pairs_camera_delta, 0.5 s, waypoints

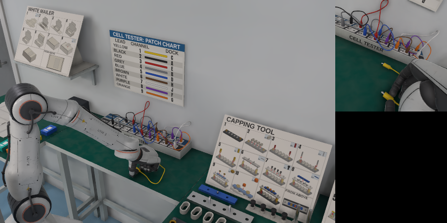R -126 269 1538, -17 77 61, 63 -39 67, 1, tips 25 49 154, 26 81 156, 9 62 105, -14 57 94, -30 55 84. Base. Camera 983, -1 -87 -49

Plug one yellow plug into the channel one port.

position x=+0 y=-10 z=-6 rotation rx=+0.0 ry=-0.1 rz=+0.0 grip=-1 thumb thumb_x=+1 thumb_y=+6 thumb_z=-2 index index_x=+1 index_y=-6 index_z=-2 middle middle_x=+0 middle_y=-1 middle_z=-9 ring ring_x=+0 ring_y=+0 ring_z=-8 little little_x=+1 little_y=+1 little_z=-7 | base forward=+0 left=+0 turn_left=+0.0
